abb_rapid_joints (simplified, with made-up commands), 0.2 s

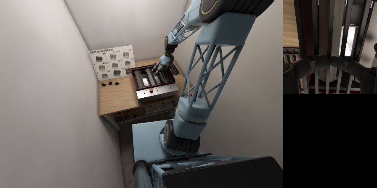R joints 18 25 10 111 -7 44 -101, 651 -105 152, 0 -1 -100, -12 99 -1, 0, tips 0 -14 159, 30 100 175, 0 9 161, -30 106 172. Torso joints 497. Base. Camera 9 194 795, 53 -7 -84, -13 -99 0
MoveAbsJ [17.7,25.2,9.6,111.3,-6.7,43.8,-101.1], v10, fine, tool0;
g_MoveTo 0.0;
Set_thumb [0.0,-13.9,159.0];
Set_index [30.3,99.6,174.8];
Set_middle [0.0,9.2,161.1];
Set_ring [-30.3,105.6,171.9];
Set_torso [497.2];
Set_base [0.0,0.0,0.0];

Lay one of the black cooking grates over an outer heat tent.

MoveAbsJ [17.6,25.4,9.6,111.5,-6.8,43.4,-101.0], v30, fine, tool0;
Set_thumb [0.0,1.5,147.9];
Set_index [30.3,99.3,175.0];
Set_middle [0.0,-14.7,142.9];
Set_ring [-30.3,107.6,170.7];
